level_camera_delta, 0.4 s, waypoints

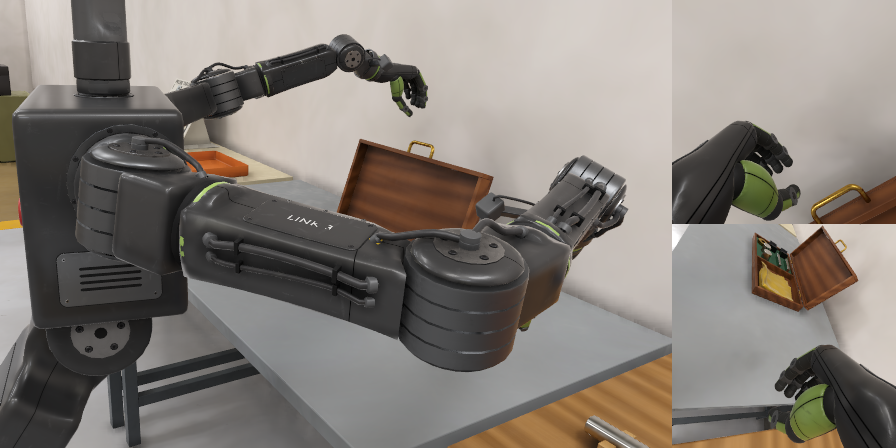R 260 356 780, -1 100 -1, -6 1 100, 21, tips 15 29 124, 21 65 126, 4 65 126, -13 64 122, -28 67 109. L 190 165 1493, 42 87 27, -73 50 -47, 22, tips 15 -28 124, 21 -65 125, 4 -66 125, -13 -66 122, -27 -68 110. Base. Camera 522, 1 29 96, 100 -4 0

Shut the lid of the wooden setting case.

R500500501500500500501t500500500i499500500m500500500l500500500 L510556492500501500499t500500500i500500500m500501500r500500500l500501500 B500500500
